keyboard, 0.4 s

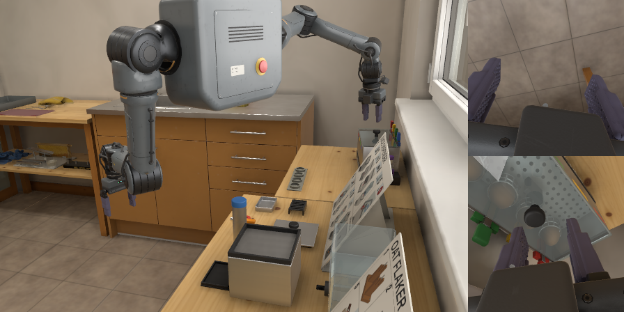R 557 391 1626, 14 98 16, -73 -1 68, 44. L -441 626 1343, 0 100 0, 68 0 74, 94. Base. Camera 613, -1 31 95, 100 4 0

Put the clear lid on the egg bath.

R> a44 r38 w13
